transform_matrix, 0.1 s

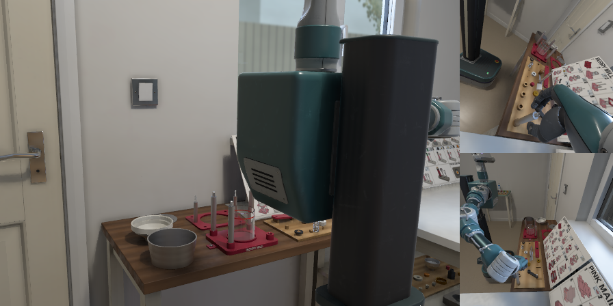R 379 -620 125, 0 0 -100, 26 97 0, 28, tips 15 25 124, 24 68 126, 7 68 125, -10 40 66, -22 39 59. Base. Camera -461 449 445, 86 -49 -18, -49 -87 2
matrix: -0.967 0.256 0.000 0.379 0.256 0.967 0.001 -0.620 0.001 0.001 -1.000 0.125; gripper: 0.028; thumb: 0.015 0.025 0.124; index: 0.024 0.068 0.126; middle: 0.007 0.068 0.125; ring: -0.010 0.040 0.066; little: -0.022 0.039 0.059
base: 0.000 0.000 0.000

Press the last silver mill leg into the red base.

matrix: -0.967 0.256 0.000 0.379 0.256 0.967 0.002 -0.620 0.000 0.002 -1.000 0.125; gripper: 0.019; thumb: 0.015 0.029 0.124; index: 0.024 0.062 0.126; middle: 0.007 0.063 0.125; little: -0.021 0.039 0.059
